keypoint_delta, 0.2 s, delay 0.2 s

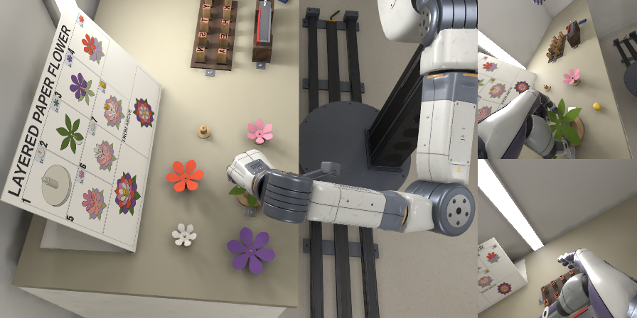R 44 596 832, -41 61 -68, -73 22 64, 96, tips 15 -12 123, 21 106 124, 4 106 125, -13 107 122, -28 104 102. L 60 800 361, -3 100 3, 44 4 -90, 33, tips 15 -14 124, 15 -80 125, 6 -44 72, -10 -41 65, -22 -39 59. Camera 856, 3 89 46, 100 -4 0

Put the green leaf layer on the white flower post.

R500500500 L500507500498500504502501496t500499500i500502500m500500500r500500500l500500500
